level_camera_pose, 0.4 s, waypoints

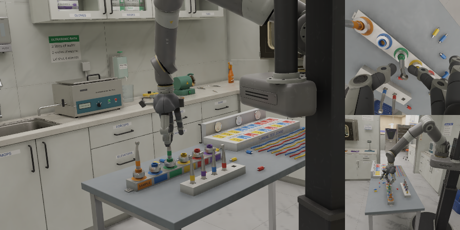R -37 373 1450, 0 100 3, 18 -3 98, 25, tips 0 -26 175, 30 108 170, 0 22 177, -30 102 173. Base. Camera 1338, -1 19 98, 100 6 0
R491593612500600503518497598025t500500500i500500500m500500500r500500500 B500500500

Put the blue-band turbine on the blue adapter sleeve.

R492580612500600501517499598061t500481501i500516487m500519501r500522485
